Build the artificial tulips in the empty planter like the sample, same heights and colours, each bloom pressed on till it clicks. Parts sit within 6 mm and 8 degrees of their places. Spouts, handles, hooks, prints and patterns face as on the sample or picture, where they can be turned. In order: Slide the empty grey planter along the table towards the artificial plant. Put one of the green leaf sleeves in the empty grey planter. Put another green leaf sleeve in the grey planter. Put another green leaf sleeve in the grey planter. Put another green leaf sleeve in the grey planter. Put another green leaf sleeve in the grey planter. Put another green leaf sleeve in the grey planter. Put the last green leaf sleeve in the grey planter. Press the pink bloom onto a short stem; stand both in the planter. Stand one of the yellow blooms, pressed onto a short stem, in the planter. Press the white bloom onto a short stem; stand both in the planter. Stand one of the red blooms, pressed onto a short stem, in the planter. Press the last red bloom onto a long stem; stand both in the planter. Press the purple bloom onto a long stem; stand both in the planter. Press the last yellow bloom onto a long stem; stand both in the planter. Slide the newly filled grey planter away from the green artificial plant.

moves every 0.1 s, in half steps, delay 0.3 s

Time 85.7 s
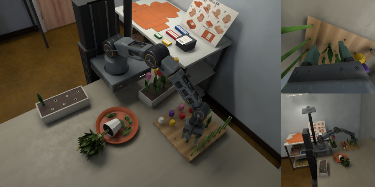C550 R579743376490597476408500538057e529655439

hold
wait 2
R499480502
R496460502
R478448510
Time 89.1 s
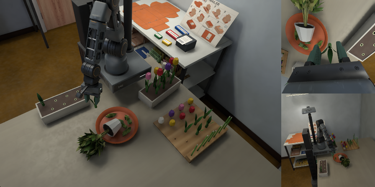C550 R444719416495597475403501524045e468604476

R380500502500496500500
R382502499
R381502498500496500500
R385506496
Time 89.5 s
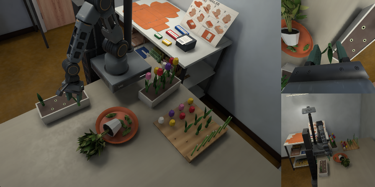C550 R420719418495596474402501521045e459606472

R392508494499496502500
R417514492
R441516492
R470510495
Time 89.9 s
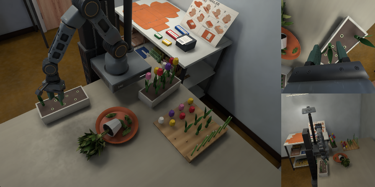C550 R396720418497597474402502519045e445612467

hold
hold
hold
hold
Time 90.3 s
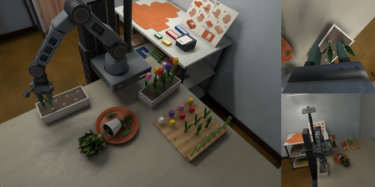C550 R383722417497596474402501517045e437617464

hold
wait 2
R503514497502500501500
R504528495
R504530495
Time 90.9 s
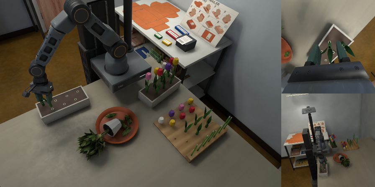C550 R382722417496596474402501518045e437617464

R501522498500500500509
R501512498
hold
R500500500
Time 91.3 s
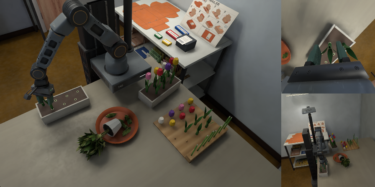C550 R383726416496597474402500518045e435618463

hold
hold
hold
hold
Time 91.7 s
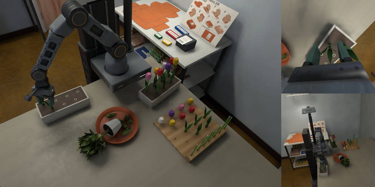C550 R383728416496597474402500518054e434619462

R500480500
R501460498500500500503
R508456499500498500500
R518466497500494500500
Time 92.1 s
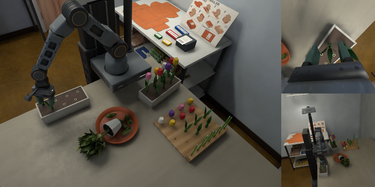C550 R383728416496597474402500518054e434619462

R546480495503486500500
R575488493503480500500
R597496491504474498500
R608500490504470498500
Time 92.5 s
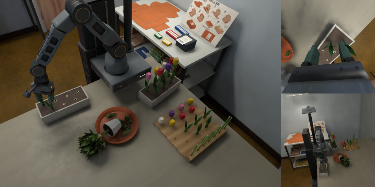C550 R385720416496597474401500516057e439616465

R614504490506468500500
R615506488504468501500
R615508488504468501500
R614508490504468498500
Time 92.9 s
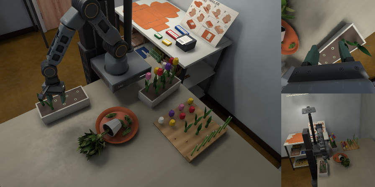C550 R403719414501597477400500498057e448611466

R614508490504468498500
R615508488504468501500
R615508488504470501500
R615508488504470501500
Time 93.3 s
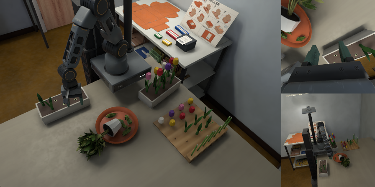C550 R428720412505598481403500475057e458608467

R614510490503468500500
R614510490503468500500
R614510490504468501500
R613510489503468503500
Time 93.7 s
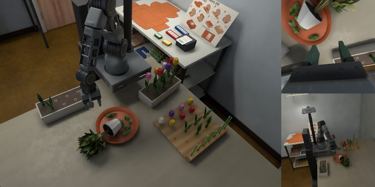C550 R452722410507599485411500454057e466607466

R614512487503468503500
R614510487503468503500
R614510487504470501500
R615510488503468500500
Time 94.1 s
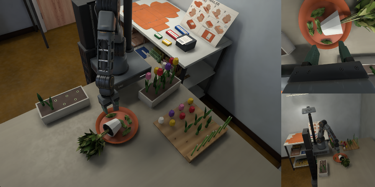C550 R475724407508599490424500435057e473607463

R615512488502468501500
R614512487503468503500
R615512486503470503500
R615512486502470501500
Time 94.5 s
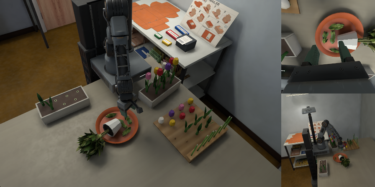C550 R496726405508599494439500421057e482610458

R614512487500468503500
R614512487500468503500
R614512487502468504500
R614512487502468504500
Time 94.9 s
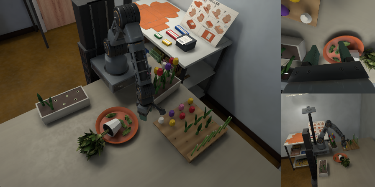C550 R520729403507600497458500409057e494615452

R614512487500468503500
R614512487500468503500
R611512487500470503500
R604512486500472503500
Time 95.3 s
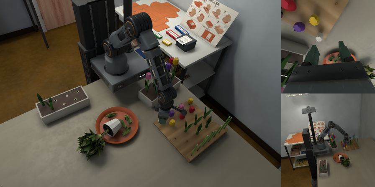C550 R547731400503600500483500401057e507623448

R583510489499478502500
R559506493500484500500
R531502498500490500500
R510500498
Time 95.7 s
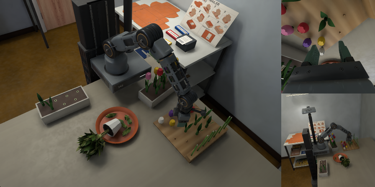C550 R570734398500600500505500400057e520635445

hold
hold
hold
hold
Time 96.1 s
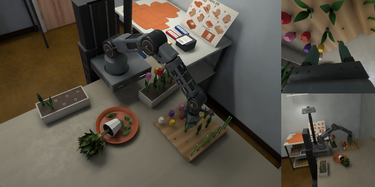C550 R578734397500600500513500401057e524640445

hold
R503518500
R506534500500498500500
R504542501
R503536500
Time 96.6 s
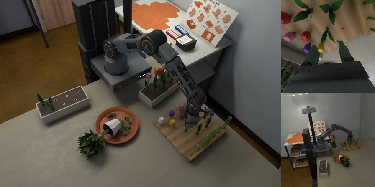C550 R578734397500600500513500401057e524640445

R502522501
hold
hold
R500498500500500500486
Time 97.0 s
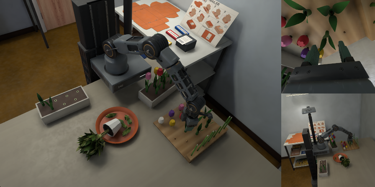C550 R578742397500600500514500401057e526645443

hold
hold
hold
hold
hold
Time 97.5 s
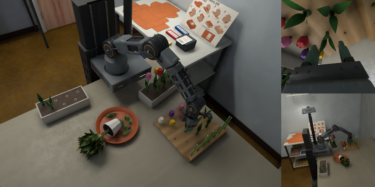C550 R579743397500600500514500401057e526645443

hold
hold
R500480500
R497458500500502500500
R479434503500508500500
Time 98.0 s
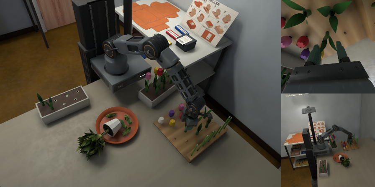C550 R579743397500600500514500401045e526645443

R457426508500514500500
R430432514500518500500
R409446520500520500500
R395462523500520500500
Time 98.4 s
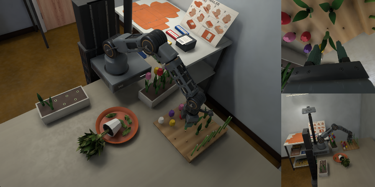C550 R576733397500600500510500401045e524640445

R390472524500520500500
R388480523502520501500
R388484523502520501500
R390488524502520501500
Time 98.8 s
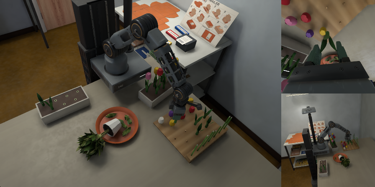C550 R560723401501600500498500400045e512624451

R388490525500520503500
R387492524500520503500
R385494523500520500500
R385496523500520500500
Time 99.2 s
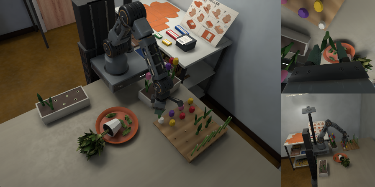C550 R534719407501600500482500402045e498614457

R387498524502520501500
R387498524500520503500
R387498524499520502500
R387500524500520500500
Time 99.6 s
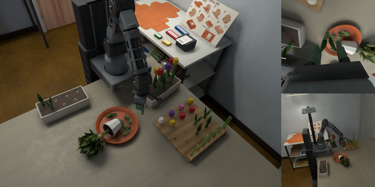C550 R510718412501600500468500405045e486608464

R385502523502520501500
R387502521502520501500
R388502523500520503500
R387504524500520503500
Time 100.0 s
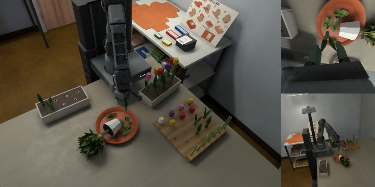C550 R487718417501600500454500411045e478605472

R385504523500520503500
R385504523500518500500
R385504523500518500500
R385504523500520503500
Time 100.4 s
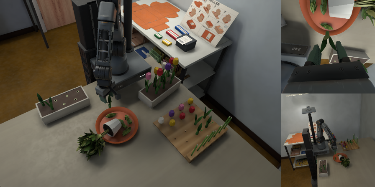C550 R466718421501600500443500418045e472604476

R385504523500520503500
R385506523500520503500
R385506523502520501500
R385506523502520501500
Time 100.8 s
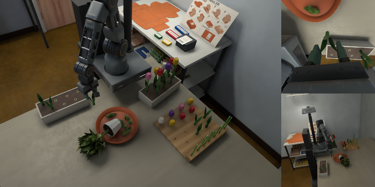C550 R440719427501600500431500428045e467604475

R385506523502520501500
R385508523500520503500
R383508523500520503500
R385508523500520500500
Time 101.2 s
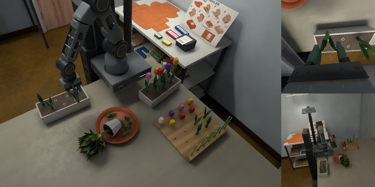C550 R416720432501600500421501438045e458606472

R394506522500518500500
R413506518502514501500
R439504513500510503500
R468502507
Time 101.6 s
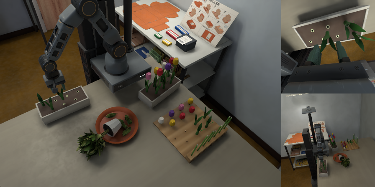C550 R396721437501600500414501449045e445611470

hold
hold
hold
hold
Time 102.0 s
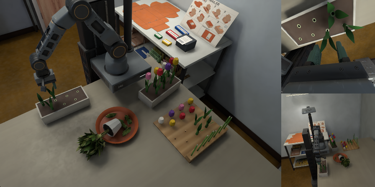C550 R382722440500600500410500456045e437615469

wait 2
R501516498
R501530498
R503532500
R502524501500500500509
hold
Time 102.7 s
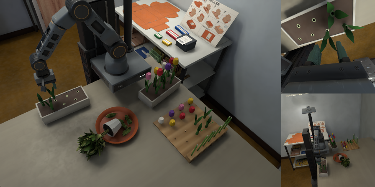C550 R382722440500600500410500456045e437615469

R500504500
hold
hold
hold
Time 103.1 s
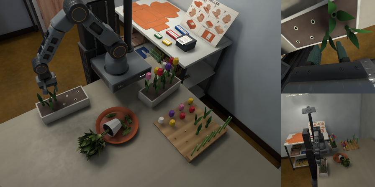C550 R383728440500600500410500456045e434617467

hold
hold
R500482500
R501464498500500500503
